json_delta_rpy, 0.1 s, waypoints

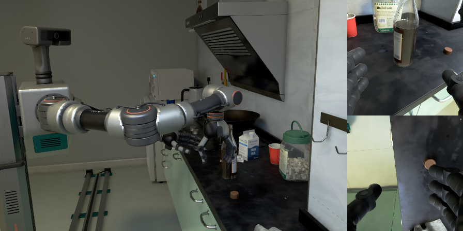R 592 -459 152, 0 -1 -100, 97 -25 0, 65, tips 0 -42 145, 23 40 147, 0 41 146, -23 40 146. L 627 -201 118, 64 -72 -25, -75 -66 0, 104, tips 0 62 145, 23 -60 147, 0 -60 147, -23 -60 147. Base. Camera 31 -1404 546, 38 90 -20, 92 -39 -3

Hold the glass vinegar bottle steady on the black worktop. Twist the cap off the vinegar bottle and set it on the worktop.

{"done": true}
